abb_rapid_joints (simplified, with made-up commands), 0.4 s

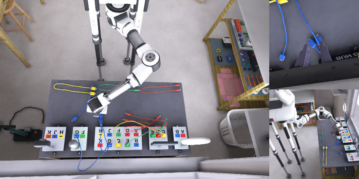R joints -31 97 106 96 -103 -76 -52, 723 -138 861, -13 -2 -99, 16 99 -4, 27. Torso joints 669. Base. Camera 1049 -52 1980, -38 13 -92, 8 99 10
MoveAbsJ [-31.4,96.9,106.2,96.1,-102.7,-76.0,-51.9], v10, fine, tool0;
g_MoveTo 26.7;
Set_torso [669.4];
Set_base [0.0,0.0,0.0];

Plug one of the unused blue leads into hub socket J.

MoveAbsJ [-29.0,92.0,106.7,86.0,-115.1,-79.4,-65.6], v150, fine, tool0;
Set_torso [665.6];
